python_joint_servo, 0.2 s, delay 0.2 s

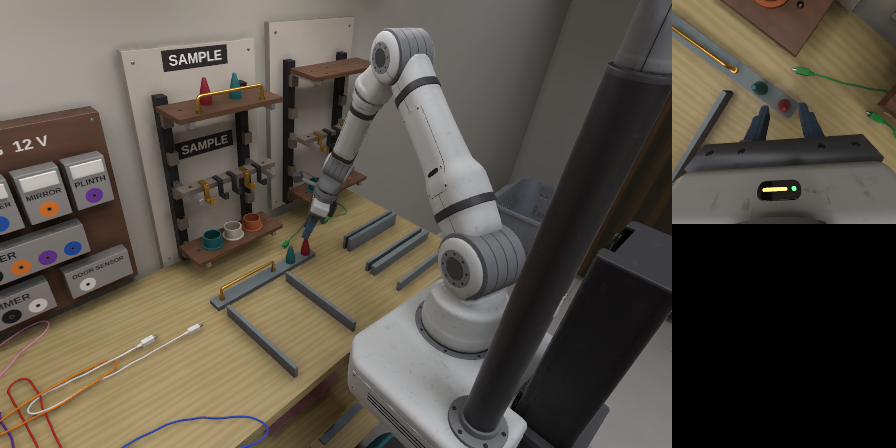R joints 13 43 111 50 22 -104, 595 -61 101, 24 23 -94, 71 -71 1, 42. Torso joints 611. Base. Camera -169 586 793, 59 -59 -55, -67 -74 8
arm.servo_j([0.230, 0.752, 1.945, 0.867, 0.380, -1.816])
arm.gripper.move(0.042)
torso.move(0.611)
base.move(0.000, 0.000, 0.000)

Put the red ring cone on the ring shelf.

arm.servo_j([0.234, 0.765, 1.942, 0.901, 0.381, -1.853])
base.move(0.000, 0.000, -0.001)
